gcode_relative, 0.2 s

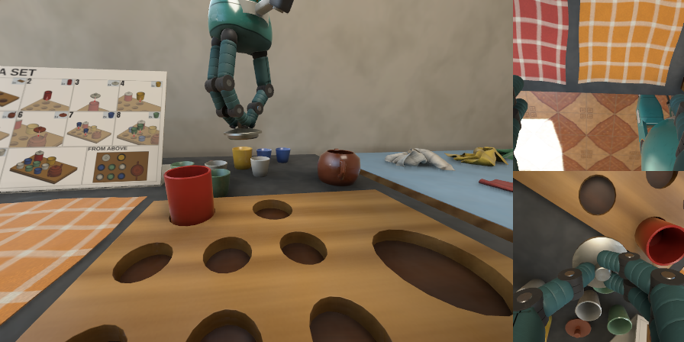R 454 -18 950, 0 0 -100, -60 80 0, 3, tips 0 -11 145, 12 7 146, -12 12 147. L 300 367 1068, 0 0 -100, 0 -100 0, 126, tips 0 75 145, 12 -74 147, -12 -74 147. Base. Head -6 17. Camera 188 -9 948, 95 -10 -29, -10 -100 0

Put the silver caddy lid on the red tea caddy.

T1 G91 G1 X-20.6 Y25.3 Z0.7 A-0.2 B-0.2 C1.9 S0.0
